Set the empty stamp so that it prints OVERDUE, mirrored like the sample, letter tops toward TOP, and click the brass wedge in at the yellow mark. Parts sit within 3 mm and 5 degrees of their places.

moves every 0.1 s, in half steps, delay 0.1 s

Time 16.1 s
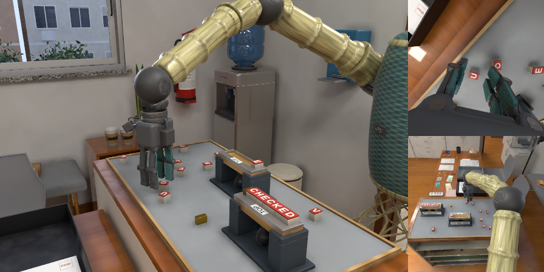C518 R470593457500600499558501582046e547489538

R501504498
hold
hold
hold
R502514501501500498491
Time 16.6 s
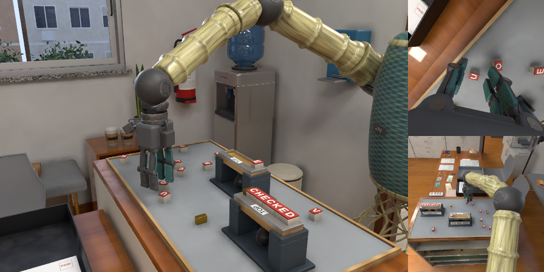C518 R470593457500600499558501582046e546490538

R502526501
R501534498
R501530498
R500520500
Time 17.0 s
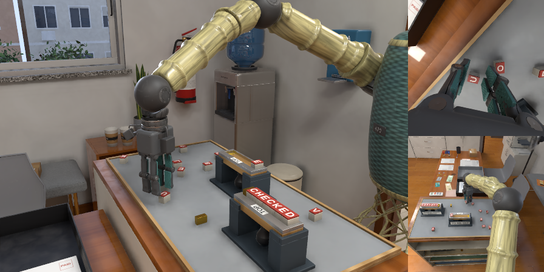C518 R470599457500600500558500582037e545493537

R499508502
R499502502
R502500501502500501463
hold
